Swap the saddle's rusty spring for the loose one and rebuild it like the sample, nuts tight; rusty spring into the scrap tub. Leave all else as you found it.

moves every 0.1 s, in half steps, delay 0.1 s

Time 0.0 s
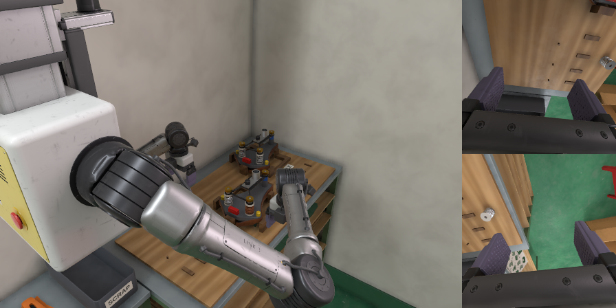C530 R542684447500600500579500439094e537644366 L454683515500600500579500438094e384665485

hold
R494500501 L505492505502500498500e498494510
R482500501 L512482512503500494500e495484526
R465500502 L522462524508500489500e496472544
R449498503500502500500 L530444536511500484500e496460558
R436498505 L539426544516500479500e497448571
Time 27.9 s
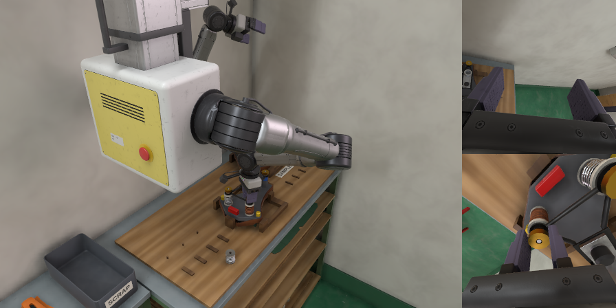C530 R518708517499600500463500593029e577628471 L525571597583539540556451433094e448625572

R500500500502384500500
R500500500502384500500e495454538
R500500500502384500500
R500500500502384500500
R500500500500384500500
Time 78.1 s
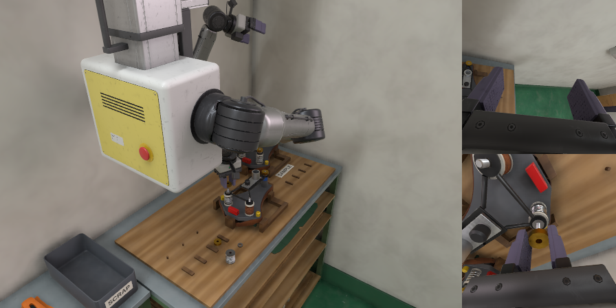C530 R496700531500600500411500454027e560619494 L525571597583539540556451433094e448625572

R466518405500540500500
R464536394498540500500
R464542396498538500500
R465550398500538500500
R465552400500540500500
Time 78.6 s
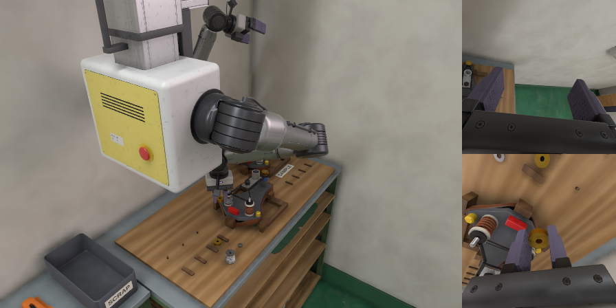C530 R489704508500600500401500487027e562630486 L525571597583539540556451433094e448625572

R467558403500540500500
R468562407500540500500
R471572413500538500500
R475578426500538500500
R483578448500540500500
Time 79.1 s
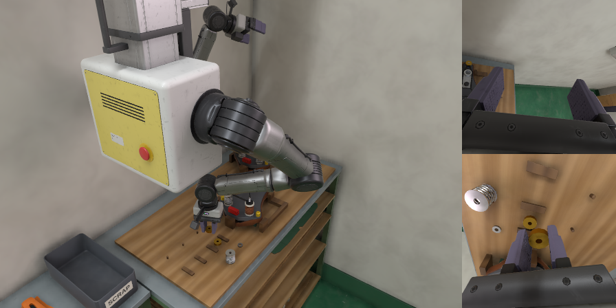C530 R480720484500600500402500522027e557649471 L525571597583539540556451433094e448625572

R491570470500538500500
R496552489500530500500
R498534498500520500500
R500518500
R502512500500504500510
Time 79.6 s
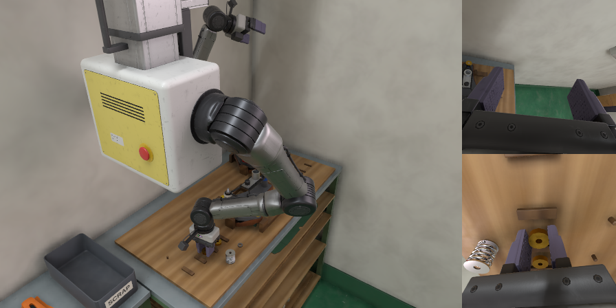C530 R478736476500600500413500549027e552660459 L525571597583539540556451433094e448625572

hold
hold
hold
hold
hold
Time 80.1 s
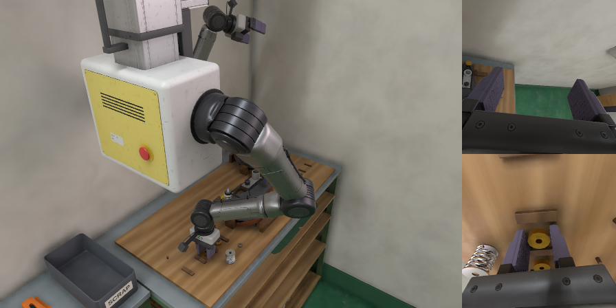C530 R478737476500600500414500551036e551660458 L525571597583539540556451433094e448625572

hold
hold
R500488500
R500474502500500500493
R501460504500506500500
R504452511500514500500
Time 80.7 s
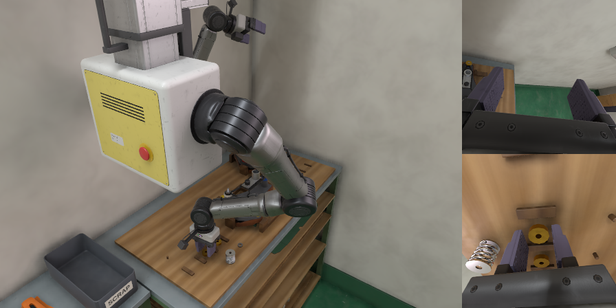C530 R478734476500600500414500551036e552660458 L525571597583539540556451433094e448625572

R508442526500524500500
R511436543500532500500
R515438553500538500500
R520444560500540500500
R521452567500540500500
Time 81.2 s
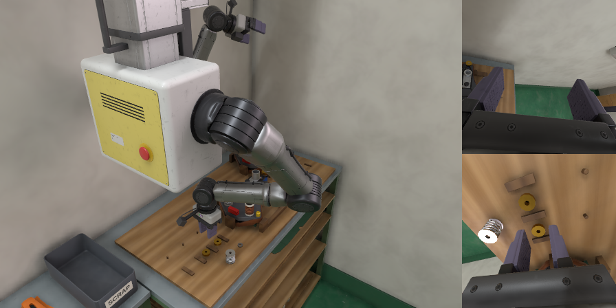C530 R480719485500600500430500571030e556657460 L525571597583539540556451433094e448625572

R522456571500540500500
R519458573500538500500
R521462573500538500500
R521464575500538500500
R523466577500540500500
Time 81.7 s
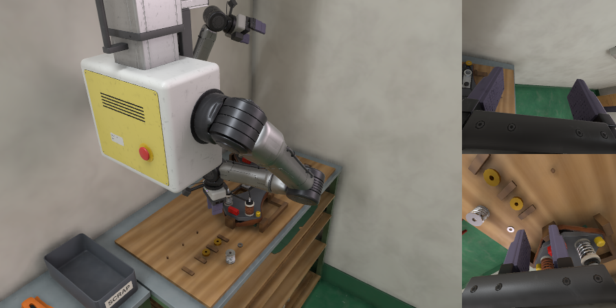C530 R486708504500600500459500591030e557654464 L525571597583539540556451433094e448625572

R523468577500540500500
R523470577500540500500
R521474575502538500500
R519478573502538498500
R518488560500538498500
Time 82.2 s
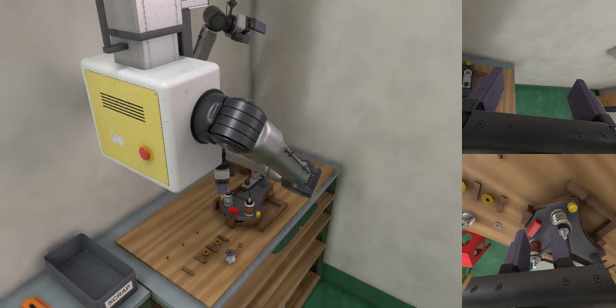C530 R492700523500600500492500600030e555651471 L525571597583539540556451433094e448625572

R514496549500538500500
R509508530500530500500
R505512515500520500500
R501510506500510500500
R502504502
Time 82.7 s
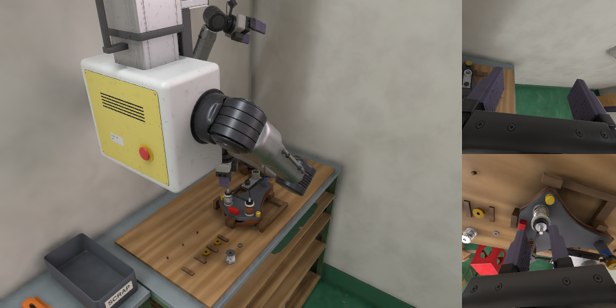C530 R494701532500600499519501598030e551651474 L525571597583539540556451433094e448625572

R500500500
hold
R500504500
R500520500
R500538500
R500544498
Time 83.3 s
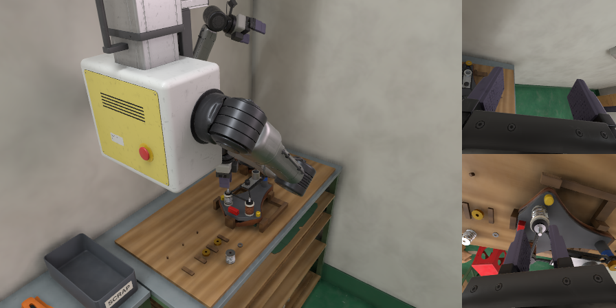C530 R494702533500600500519500598030e550652474 L525571597583539540556451433094e448625572

R500538500
R500526500
R500516502
hold
hold
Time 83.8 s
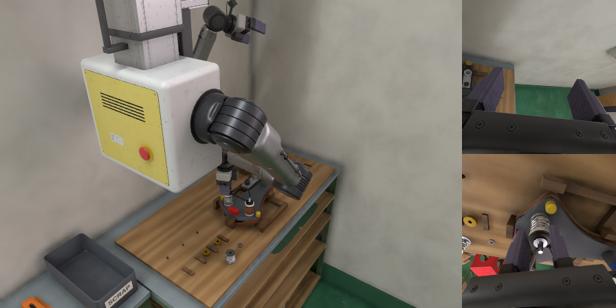C530 R494711533500600500519500598030e548654472 L525571597583539540556451433094e448625572

hold
R500500500502500500482
hold
R500500498500500500500
hold
R500500500
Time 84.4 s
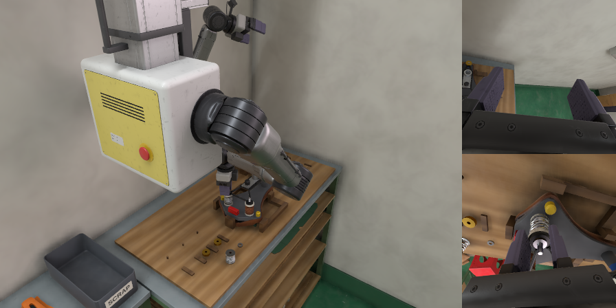C530 R494711533500600500519500598025e548654472 L525571597583539540556451433094e448625572

hold
hold
R500500500500500500492
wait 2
R500490500
R500478500
R500462500
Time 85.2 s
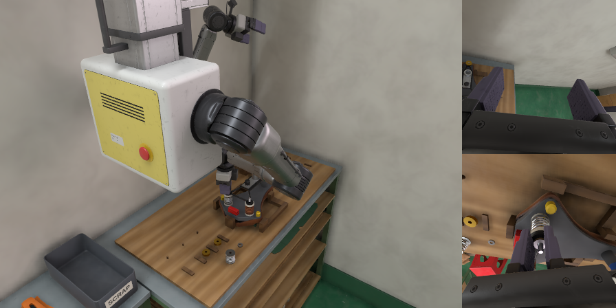C530 R494710533500600500519500598017e548654472 L525571597583539540556451433094e448625572

R500454500500502500500
R500458498500510500500
R497468493500520500500
R492480486498532500500
R489486482500538500500
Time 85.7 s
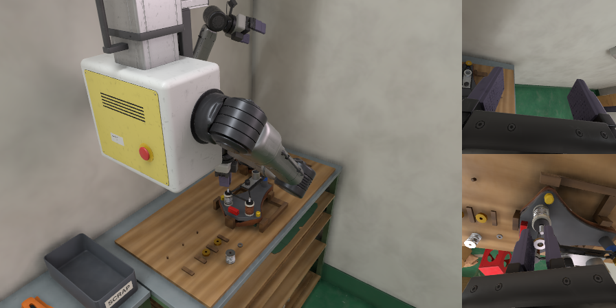C530 R494700532500600501528500596017e550653473 L525571597583539540556451433094e448625572

R484496475500538500500
R483504469500538500500
R480512464500540500500e487524473
R478518464500540500500
R478520464500540500500
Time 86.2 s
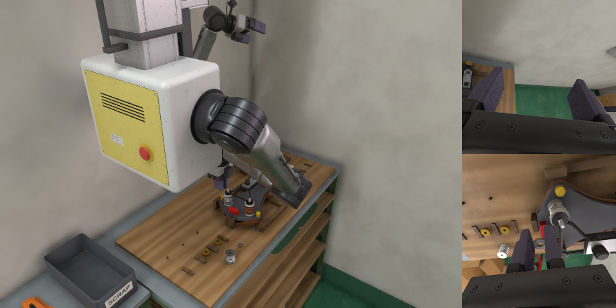C530 R490700525500600500557500582017e548658467 L525571597583539540556451433094e448625572

R478522464500538500500
R480524464500538500500
R480526464500540500500
R480526466500540500500
R481528468500540500500
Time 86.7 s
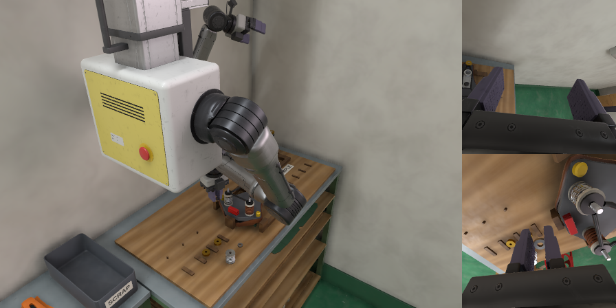C530 R484706515500600500584500554017e542665458 L525571597583539540556451433094e448625572

R483530471500538500500
R483532471500538500500
R485534473500540500500
R486538475500540500500
R488540477500540500500
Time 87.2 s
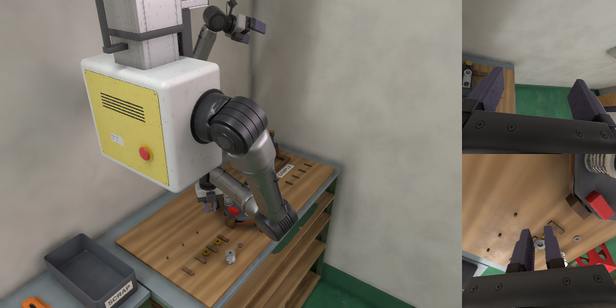C530 R480714508500600500598500522017e535672447 L525571597583539540556451433094e448625572

R487542479500538500500
R489542484500538500500
R492542486500540500500
R494542489500540500500
R496540491500540500500e475508479
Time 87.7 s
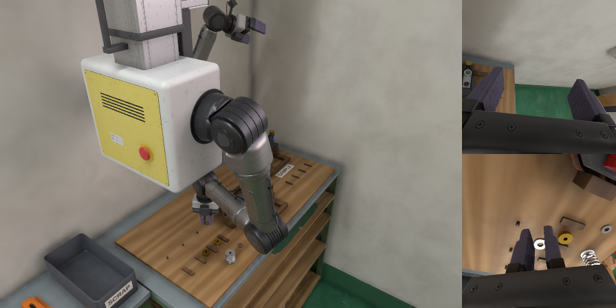C530 R477724503500600500600500490017e527675438 L525571597583539540556451433094e448625572

R497536495500540500500
R498532498500540500500
R498528498502538500500
R498526498500538500500
R500524500500534500500
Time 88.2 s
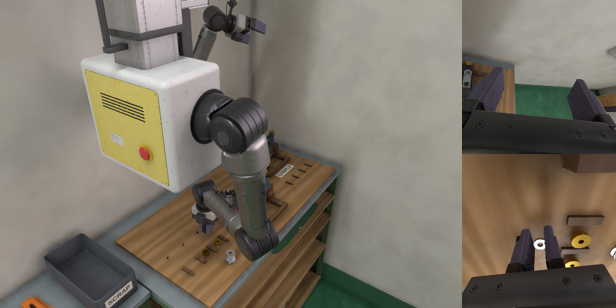C530 R477734502500600500588500453017e520677433 L525571597583539540556451433094e448625572

R500522502500528500500
R500518500500516500500
R500512500500506500510
R502506500500500500509
hold
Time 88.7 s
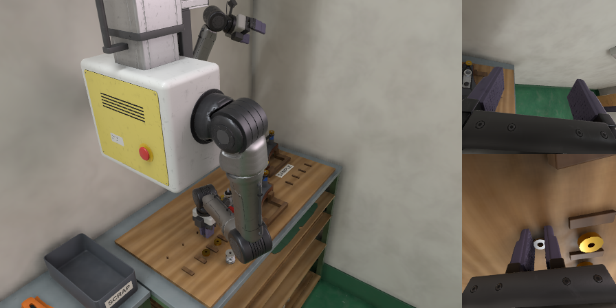C530 R477739502500600500579500439017e515678431 L525571597583539540556451433094e448625572

R500500500
hold
hold
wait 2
R500486500
R500472500500502500515
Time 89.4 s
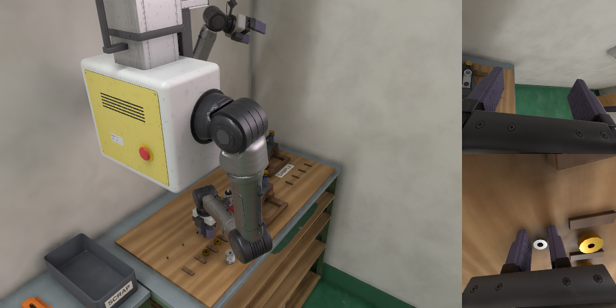C530 R477739502500600500579500439026e515678431 L525571597583539540556451433094e448625572

R502458500500510500500
R504448503500522500500
R505436505500532500500e493502493
R506426509500536500500
R516422515500538500500
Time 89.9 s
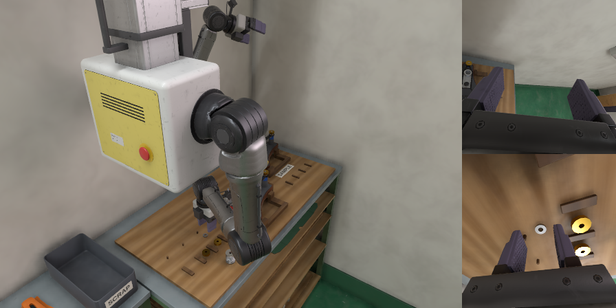C530 R477727502500600500570500429041e514678430 L525571597583539540556451433094e448625572

R520422522500540500500
R526428527500540500500
R530432534500540498500
R538440539500540500500
R544446547500540500500e492494545
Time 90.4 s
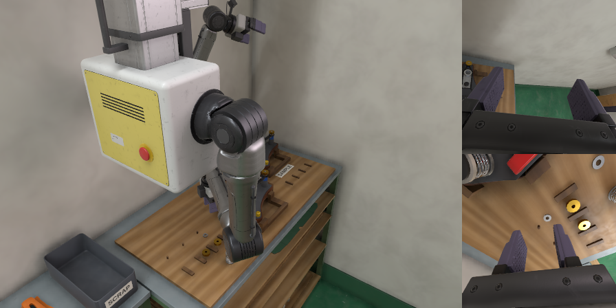C530 R483708508500600500541501409041e509678433 L525571597583539540556451433094e448625572

R548452551498540500500
R551458554500538498500
R551466554500538500500
R555472557500540500500
R556478559500540500500
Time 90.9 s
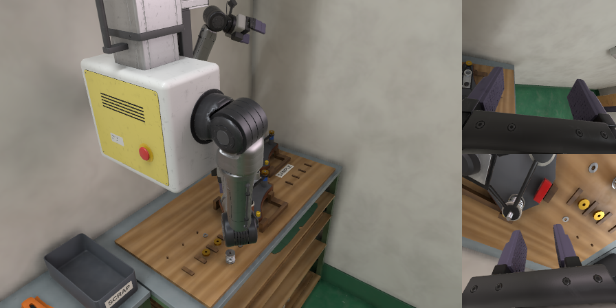C530 R494697520500600500511500401041e507677445 L525571597583539540556451433094e448625572

R556482559500540498500
R558486559500540498500e510482557
R556490561500538500500e527478556
R558492561500538500500e539476556
R558492559500540500500e543474553
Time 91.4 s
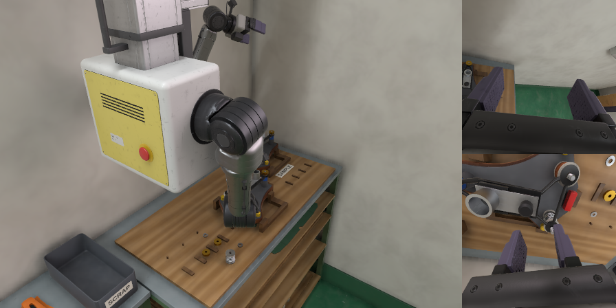C530 R510692536500600500472500404041e509672459 L525571597583539540556451433094e448625572

R558496559502540500500e543472553
R558498561502540498500e531470552
R558504561500538498500
R556508559500538500500
R553516554500540500500
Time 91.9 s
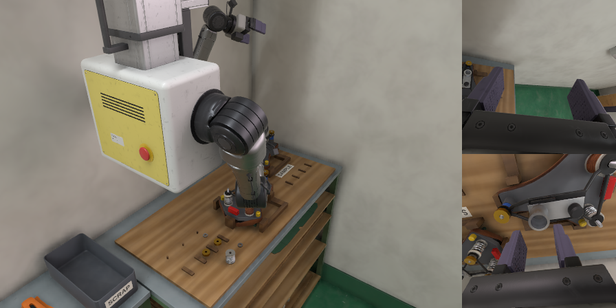C530 R525691552500600500440500420041e517664473 L525571597583539540556451433094e448626572

R546524549502540500500
R534532537502540498500
R524534525500538498500
R512530510500534498500
R503522505500528500500
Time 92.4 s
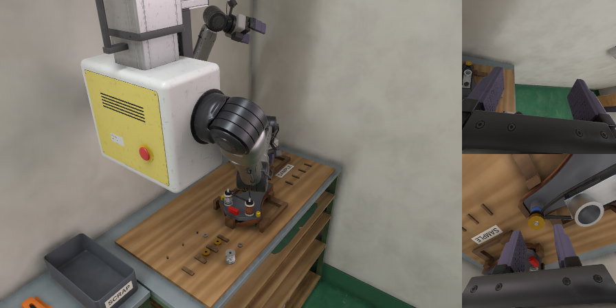C530 R535698563500600500416500446041e519657483 L525571597583539540556451433094e448625572

R500514500500516500500
hold
hold
hold
R498512498
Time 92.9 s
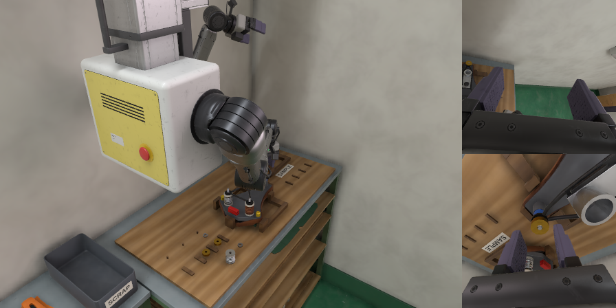C530 R536701564500600500410500457041e518657484 L525571597583539540556451433094e448625572

R498522498
R498532498
R500530500
R500524500
R500514500
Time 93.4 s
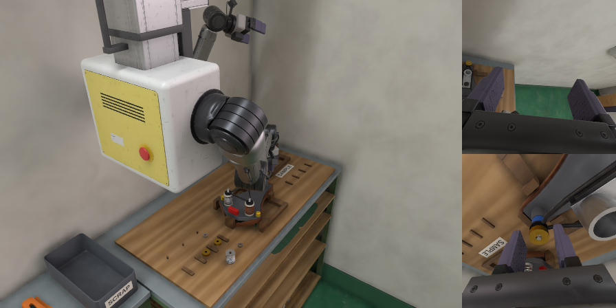C530 R536707563500600500410500457041e517657484 L525571597583539540556451433094e448625572

R500506500
hold
hold
R500500500500500500474
hold
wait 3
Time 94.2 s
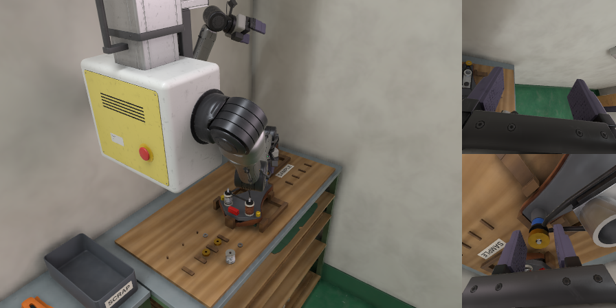C530 R536708563500600500410500457037e517657484 L525571597583539540556451433094e448625572

hold
hold
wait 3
R500500500500456500500e519502493
R500500500500410500500
R500500500500386500500
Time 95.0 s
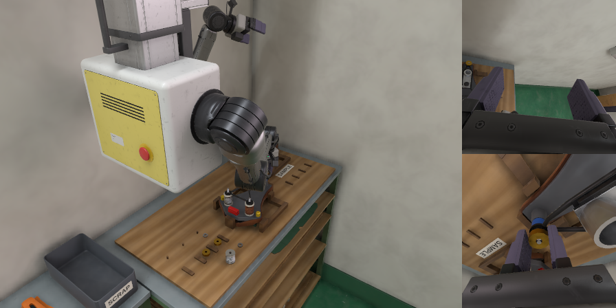C530 R536708564500600500415500448027e519657484 L525571597583539540556451433094e448626572

R500500500500384500500
R500500500500384500500
R500500498500384500500
R500500498500384500500e540490495
R500500498500384500500
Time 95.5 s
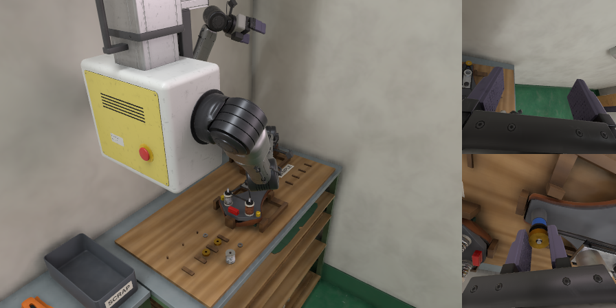C530 R536708564500600500500500400027e527656482 L525571597583539540556451433094e448625572

R500500500500384500500
R500500500500384500500
R500500500500384500500
R500500498500384500500
R500500500500384500500
